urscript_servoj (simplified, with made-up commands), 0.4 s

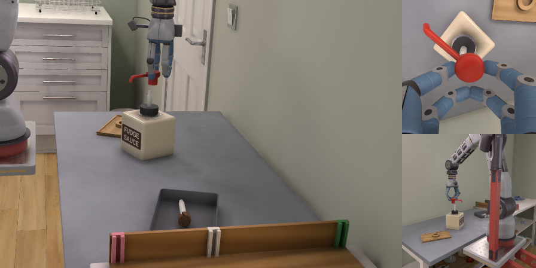R joints 0 6 116 0 57 -70, 736 0 226, 1 1 -100, 36 93 1, 30, tips 18 -22 146, 18 24 146, -18 6 141, -18 -4 140. Torso joints 306. Camera 424 -1521 600, 26 91 -33, 96 -25 7
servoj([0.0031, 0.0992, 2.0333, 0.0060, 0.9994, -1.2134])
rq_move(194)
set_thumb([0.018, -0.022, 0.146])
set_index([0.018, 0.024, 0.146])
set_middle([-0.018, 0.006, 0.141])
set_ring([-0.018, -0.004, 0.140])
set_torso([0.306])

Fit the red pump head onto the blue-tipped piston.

servoj([0.0166, 0.0860, 2.0500, 0.0006, 1.0055, -1.2731])
rq_move(224)
set_thumb([0.018, 0.009, 0.131])
set_index([0.018, -0.021, 0.122])
set_middle([-0.018, -0.017, 0.126])
set_ring([-0.018, 0.018, 0.126])
